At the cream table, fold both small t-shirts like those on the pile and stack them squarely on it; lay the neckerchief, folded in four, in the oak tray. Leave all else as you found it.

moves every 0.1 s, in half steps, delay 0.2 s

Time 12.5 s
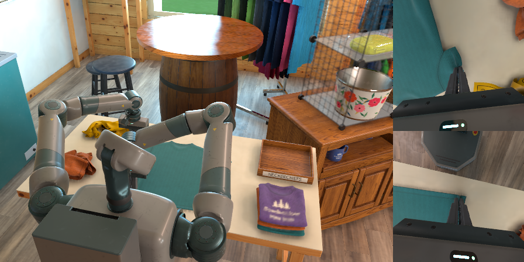C533 R443757520495600500401495515003e527662518 L434754598496600504401495515003e369677545

R510480497502500519500 L538446491511500514500
R512482496502500519500 L545450490511498514500
R515484496502500516500 L550454489510500513500
R516486495502500516500 L553460490510498513500
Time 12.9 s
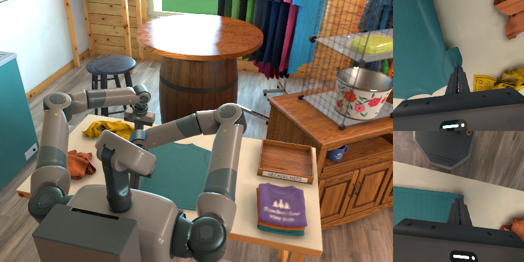C533 R445754519484599502403484515003e537662516 L440743597487599510402486514003e376670545

R516488495502500516500 L554464488510498513500e573472499
R516488495502500516500 L557472489510498513500e577474498
R516490495502500516500 L560474489510498513500
R516490495502500516500 L561482488510498513500
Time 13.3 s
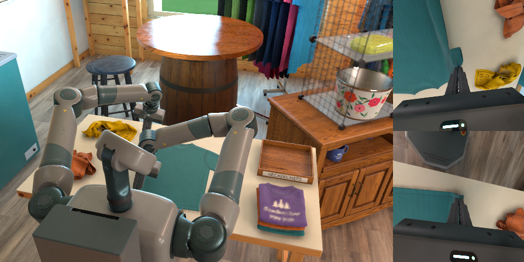C533 R447751519474596504405474515003e547664514 L448736596480597516403478512003e387664545

R516494495502500516500 L563486489511498511500
R516496495502500516500 L564492488511498511500
R518498494502500516500 L561496488511498511500
R518498497503500518500e557526479 L561502488511498511500
